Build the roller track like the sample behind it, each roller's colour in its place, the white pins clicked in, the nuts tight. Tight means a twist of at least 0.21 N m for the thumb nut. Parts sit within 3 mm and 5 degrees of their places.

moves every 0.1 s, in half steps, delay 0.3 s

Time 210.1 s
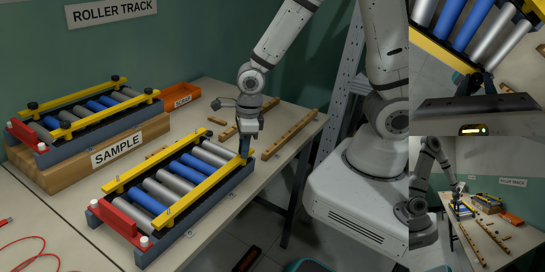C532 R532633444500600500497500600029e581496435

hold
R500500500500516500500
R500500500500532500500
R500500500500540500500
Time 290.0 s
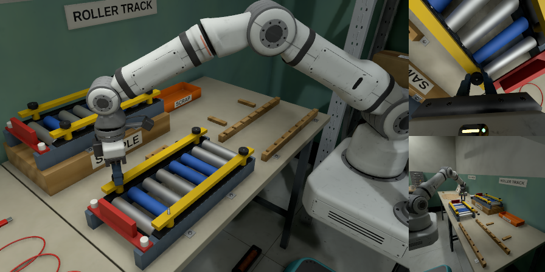C532 R448632411500600500534501406028e533538419

R500500500500388500500
R500500500500384500500
R500498500499384498500
R502498499499384498500
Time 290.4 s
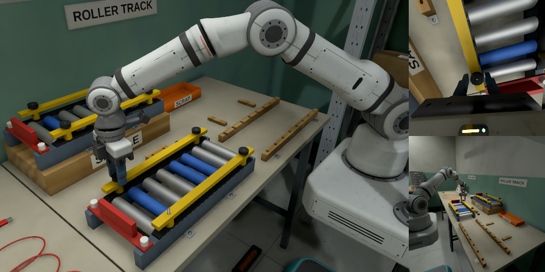C532 R448632411500600501574501433038e533539419

R500500500498384501500
R502500499498384501500
R501500502500384500500
R500500500500384500500
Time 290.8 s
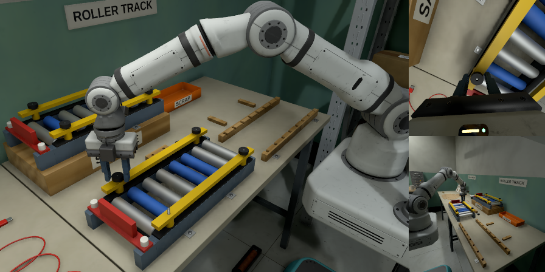C532 R448632411500600500600500507038e533539419

R500500500500384500500
R500498500500384500500
R500498500500382500500
R500500500498384501500
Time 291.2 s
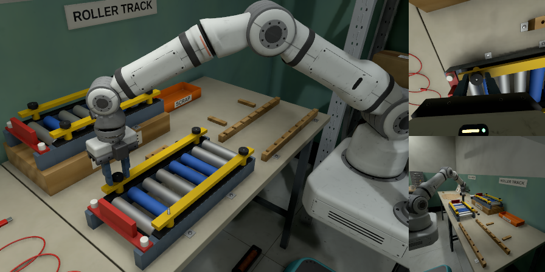C532 R448633411500600500564500577038e533539419

R500500500498384501500
R500500500500384500500
R500498500500384500500
R502500499500384500500
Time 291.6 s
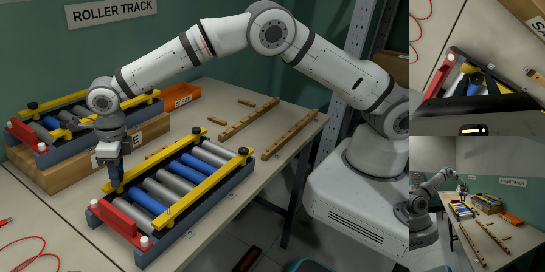C532 R448633411500600500488500599038e533539419

R501500502500384500500
R500500500500384500500
R500500500500384500500
R500500500498384501500
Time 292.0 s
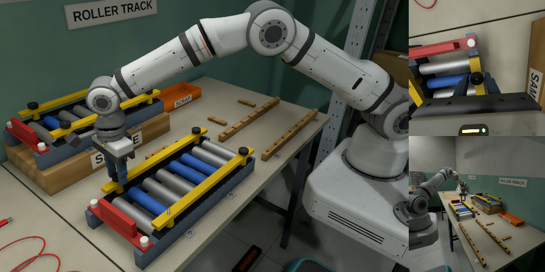C532 R448632411500600500420500560038e533539419

R502500499498384501500
R500498500500384500500
R500498500500384500500
R500500500498384501500
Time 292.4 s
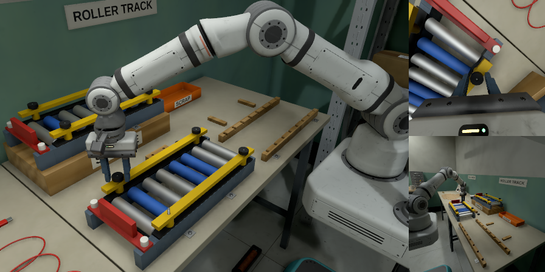C532 R448632411500600500401500484038e533539419

R500500500498384501500
R500500500500390500500
R500498500500428500500
R502500499500470500500
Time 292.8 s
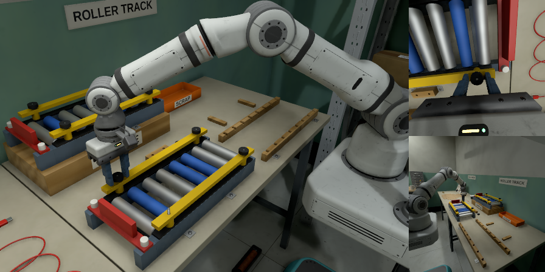C532 R448633411500600500443500418038e533539419

hold
hold
R500500500
R500500500500508500482
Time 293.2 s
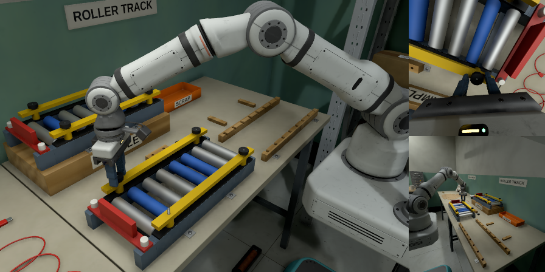C532 R448632411500600500482500402038e533539419

R500500500500522500500
R500500500500550500500
R500500500500584500500
R500500500500606500500
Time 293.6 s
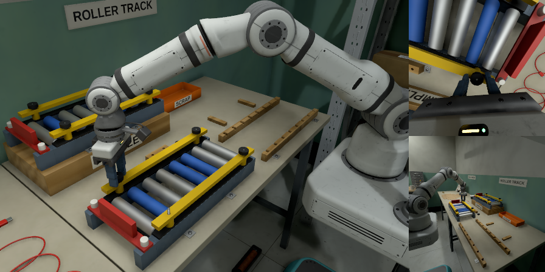C532 R448632411500600500479500402038e533539419

R500500500500614500500
R500500500500616500500
R500500500502616499500
R500500500502616499500
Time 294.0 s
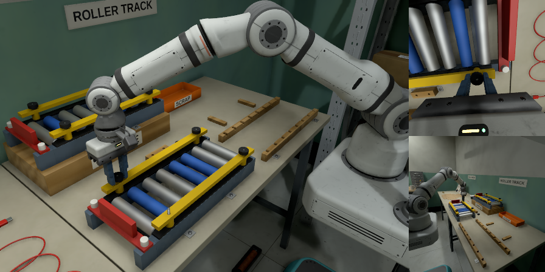C532 R448632411500600500428500430028e533539419

R500500500502616499500
R500500500502616499500
R500500500502616499500
R500500500499616498500
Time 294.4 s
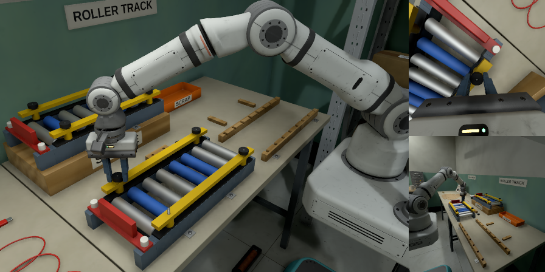C532 R448633411500600500400500504028e533539419

R500500500499616498500
R500500500500616500500
R500500500500616500500
R500500500500616500500
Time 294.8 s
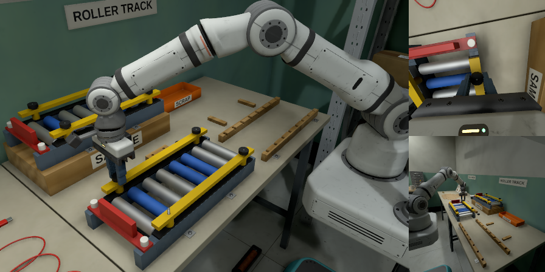C532 R448633411500600500433500575028e533539419

R500500500500616500500
R500500500500616500500
R500500500499616498500
R500500500499600498500
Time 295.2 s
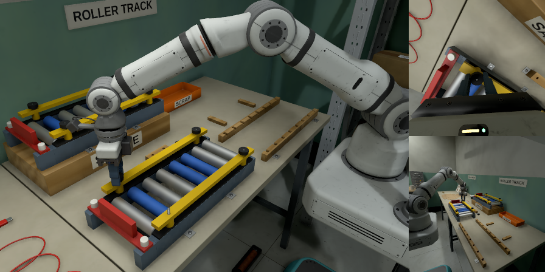C532 R448633411500600500508500600028e533539419

R500500500500572500500
R500500500500548500500
R500500500500540500500
R500500500500538500500
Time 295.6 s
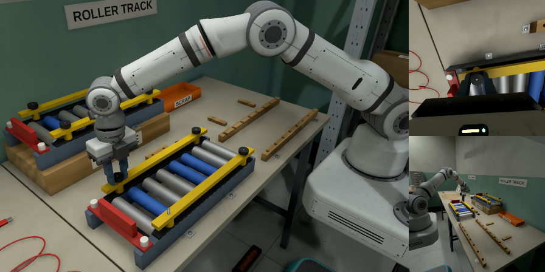C532 R448633411500600500573500569028e533539419

R500500500502538499500
R500500500502554499500
R500500500502582499500
R500500500502606499500
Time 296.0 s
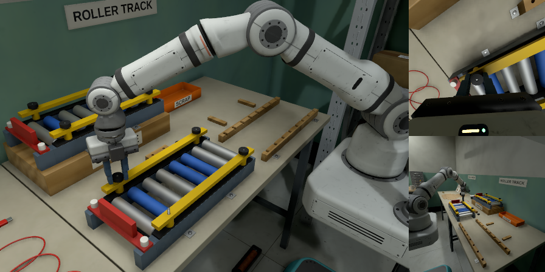C532 R448633411500600500589500546028e533539419

R500500500502614499500
R500500500500616500500
R500500500500616500500
R500500500500616500500
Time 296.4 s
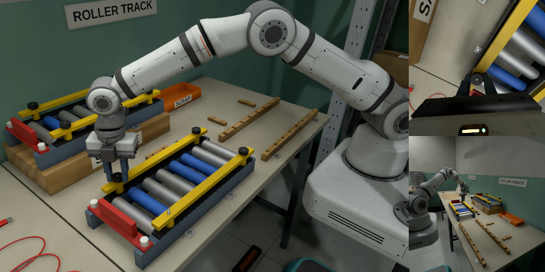C532 R448633411500600500599500488028e533539419

R500500500500616500500
R500500500500592500500
R500500500500550500500
hold
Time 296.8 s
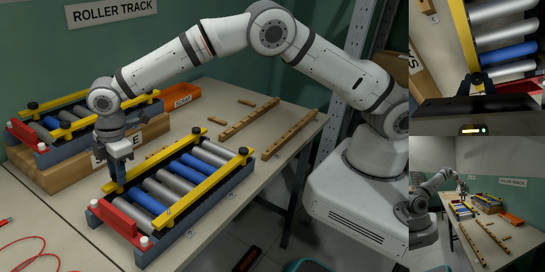C532 R448633411500600500560500420028e533539419

hold
hold
R500500500499488498510
R500500500500472500509
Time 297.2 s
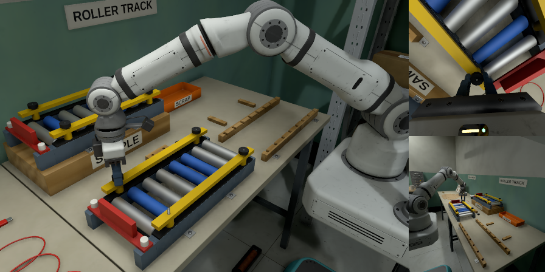C532 R448633411499600500532500405028e533539419

R500500500500438500500
R500500500500408500500
R500500500500390500500
R500500500500386500500
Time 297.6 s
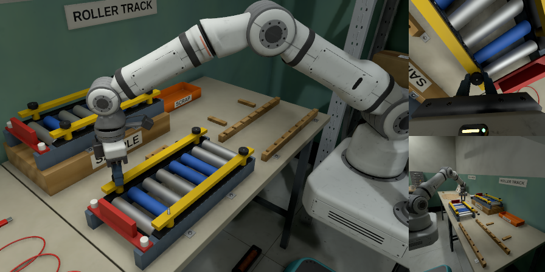C532 R448633411500600500544501410033e533539419

R502500499500386500500
R500500500499386498500
R500498500499386498500
R500498500498386501500
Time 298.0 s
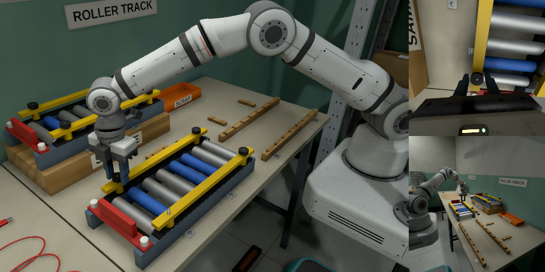C532 R448633411500600501593500464037e533539419

R503500501498386501500
R503500501500386500500
R500500500500386500500
R499500498500386500500
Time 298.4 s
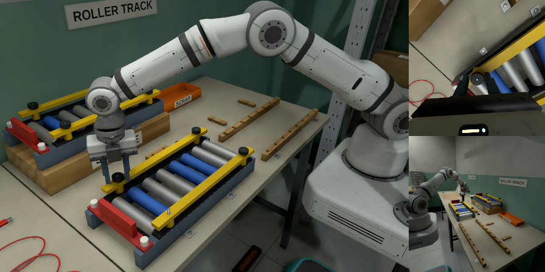C532 R448633411500600500591500542037e533539419

R500500500500388500500
R500500500500386500500
R500500500498386501500
R500498500498386501500
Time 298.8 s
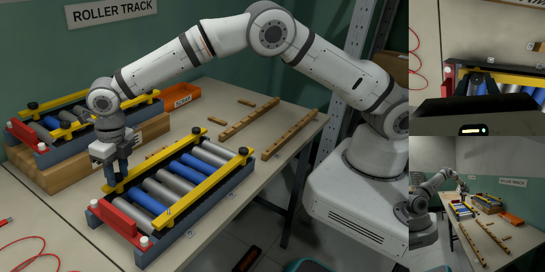C532 R448633411500600500534500594037e533539419

R501498502500386500500
R500498500500394500500
R500500500500430500500
R500500500
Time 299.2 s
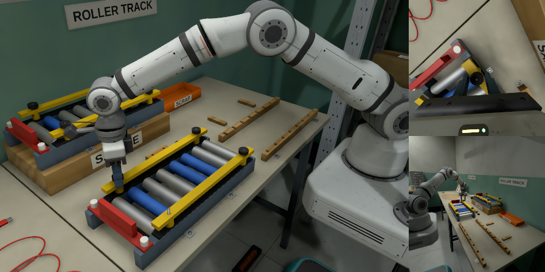C532 R448633411500600500457500590037e533539419

hold
R500500500500500500500
hold
hold
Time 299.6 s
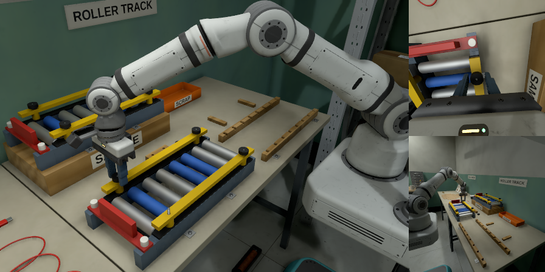C532 R448633411500600500425500566037e533539419

R500500500500516500482
R500500500500536500500
R500500500500570500500
R502498499500600500500
R500498500502616499500
R500498500502620499500
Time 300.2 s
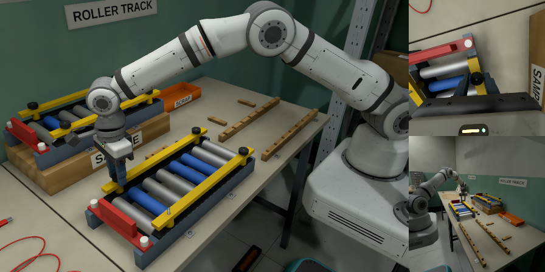C532 R448633411500600500436500577031e533539419

R500498500502620499500
R500498500500616500500
R500498500502596499500
R500498500502576499500
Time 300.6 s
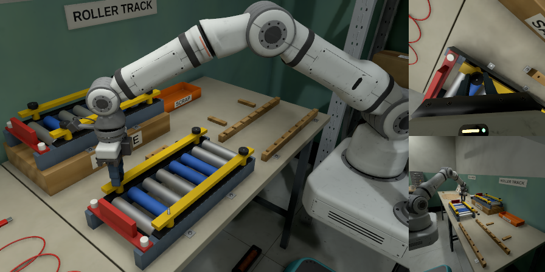C532 R448633411500600500511500599029e533539419

R500498500502564499500
R500498500502560499500
R501498502502558499500
R501498502502558499500
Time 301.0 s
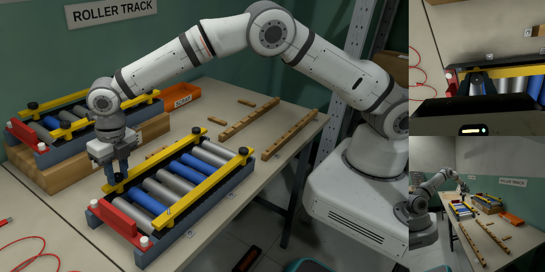C532 R448633411500600500568500574029e533539419

R501498502502560499500
R501498502502560499500
R501498502502560499500
R501498502502560499500
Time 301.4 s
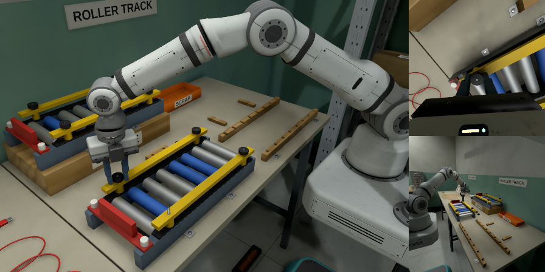C532 R448633411499600500591501541029e533539420

R501498502501560497500
R501498502501560497500
R501498502501560497500
R500500500500490500500
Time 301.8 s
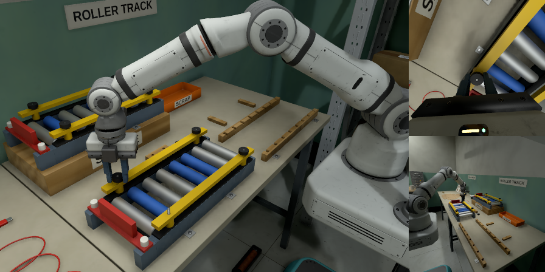C532 R448633411499600500600501500029e533538419

hold
hold
hold
hold
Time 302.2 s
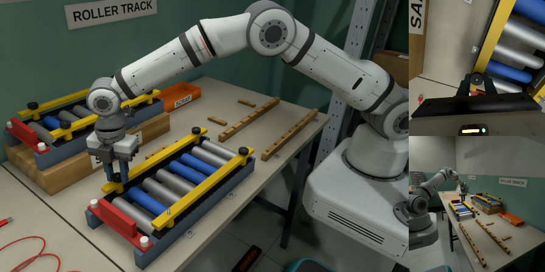C532 R448633411500600500599500486029e533539419

R500500500500512500500
R500500500500524500500
R500500500500532500500
R500500500500532500500
R500500500500522500500
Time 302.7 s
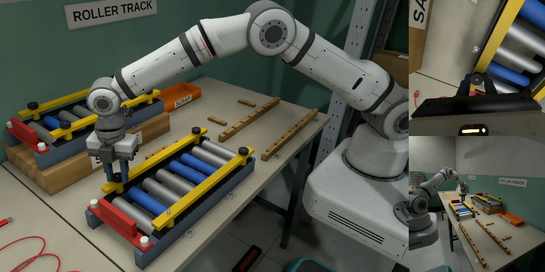C532 R448633411500600500599500484029e533539419

hold
hold
R500500500500504500511
hold
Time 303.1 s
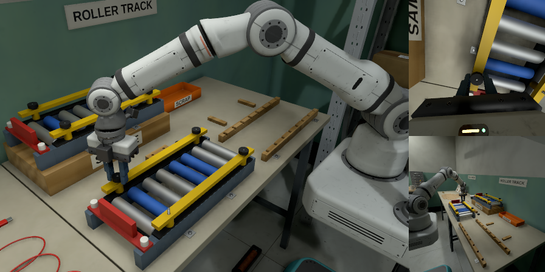C532 R448633411499600500595501469029e533539419

hold
hold
hold
hold
R502466504500498500500
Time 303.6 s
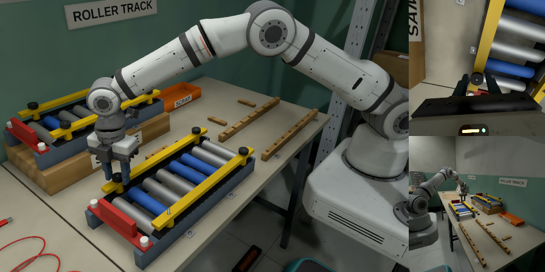C532 R448633411499600500594501467040e533539419

R505436513500490500500
R517424543501466502500
R532442576500442500500
R539468597500426500500
R544488606500420500500
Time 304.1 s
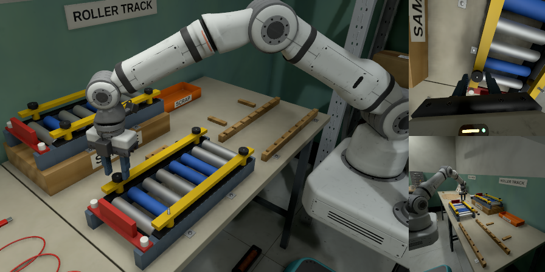C532 R448627412499600500595501469040e535536420

R544498606502418499500
R544500606502418499500
R542500607500418500500
R544500606500418500500
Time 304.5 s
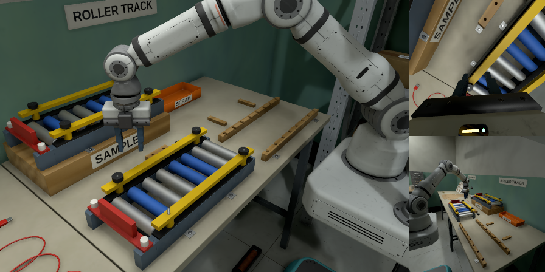C532 R456619429499600500599501515040e542525429

R544500606502418499500
R544500606502418499500
R542504607502418499500
R542512605500420500500
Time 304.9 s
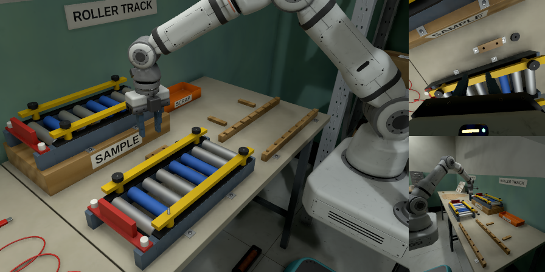C532 R465619450499600500575501566040e548519439

R541534600502422499500
R538554591502430499500
R528570564502448499500
R517570539501468502500
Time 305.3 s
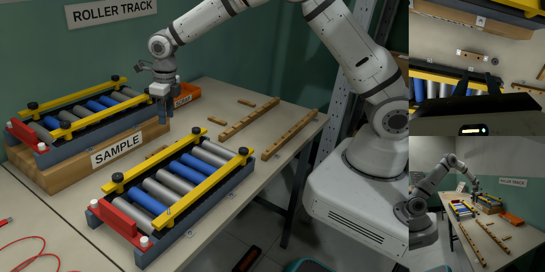C532 R475621471500600500528500596040e552517448

R507558517
R501538506500494500500
R500518500
hold
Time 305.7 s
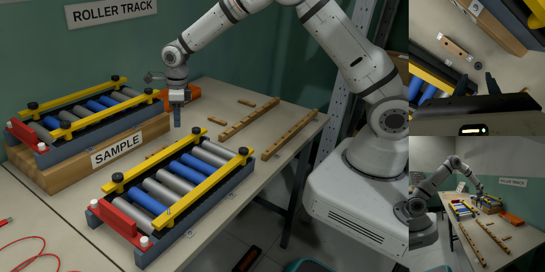C532 R481633485500600500490500600040e551521456

hold
hold
R500500500
hold
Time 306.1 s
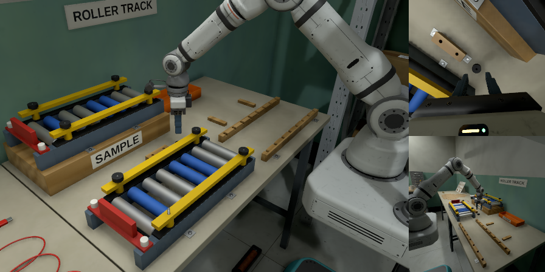C532 R481638486500600500487500599040e549523458

hold
R500526500500502500500
R502554499500504500500
R502572499500504500500
R502566499501504502500
R502550499
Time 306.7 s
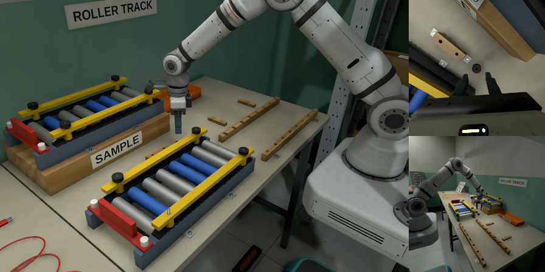C532 R481639486500600500488500599040e548524458

R502532499
R500514500
hold
hold
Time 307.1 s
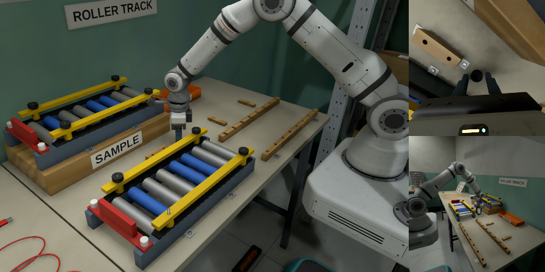C532 R481653486499600501491499600040e544530460

hold
R500500500500500500479
hold
hold
hold
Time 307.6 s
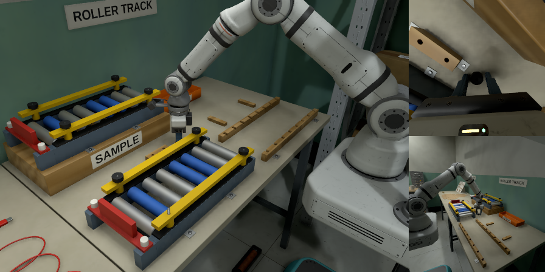C532 R481655486499600501490499600040e543531460

hold
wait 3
R502466499
R501430497500498500500
R500396484500488500500
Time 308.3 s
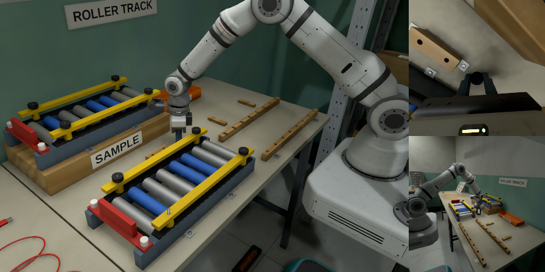C532 R481655486499600501490499600029e543532460

R502386467500472500500
R501394443502450499500
R503414423502432499500
R504444411499422498500
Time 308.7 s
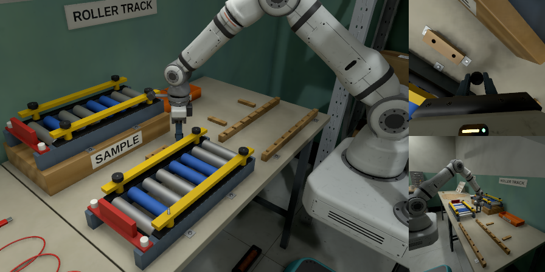C532 R481643485499600501488499599029e547525458

R505466409499420498500
R505484409499420498500
R504492407500420500500
R504498407500418500500
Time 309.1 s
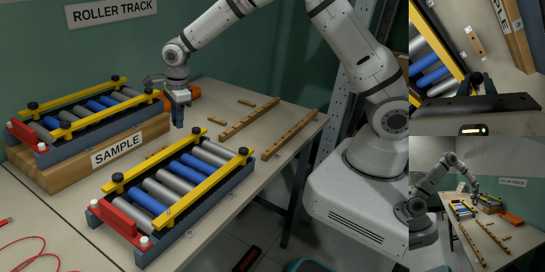C532 R481625471499600501448498585029e555514448

R504500407500418500500
R505500409499418498500
R505500409499420498500
R505500409499420498500
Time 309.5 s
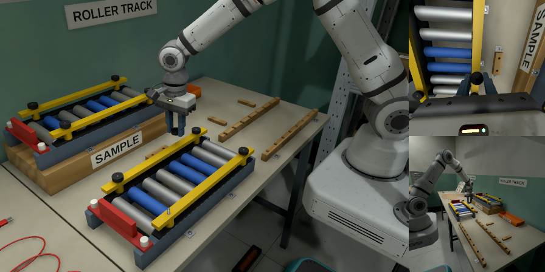C532 R482623452499600501410499544029e557511439

R504500407500420500500
R504500407498418501500
R504500407498418501500
R505500409499420498500
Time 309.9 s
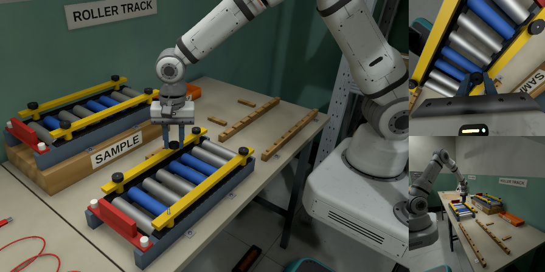C532 R482623434500600501401500488029e557510430

R505500409499420498500
R505500409499418498500
R505500409498418501500
R505498409498422501500
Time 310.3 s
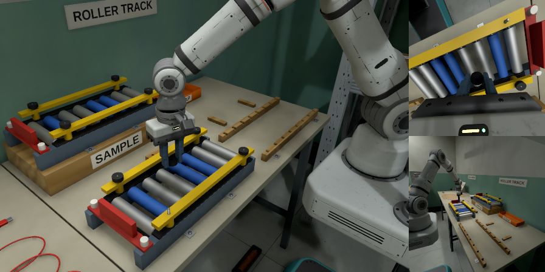C532 R482623415500600501423500436029e557511422

R503500414498426501500
R503502426499434498500
R503508439499446498500
R501514461500466500500
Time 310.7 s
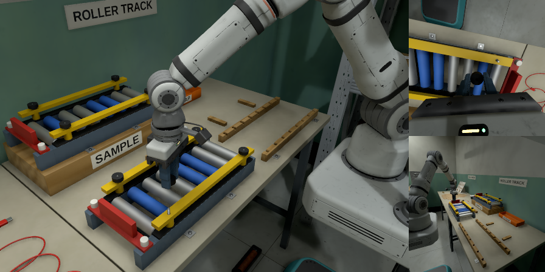C532 R483623396500600501469501405029e557512413

R501520481498484501500
R500516496
hold
R500500500500500500500
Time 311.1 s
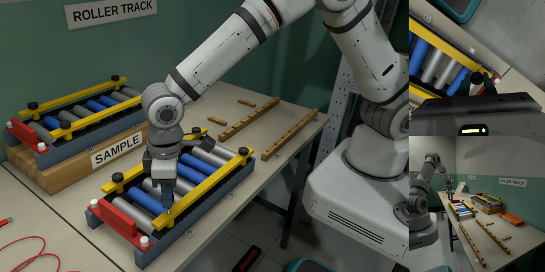C532 R483625383500600501507501400029e555515407

hold
hold
hold
R501498502
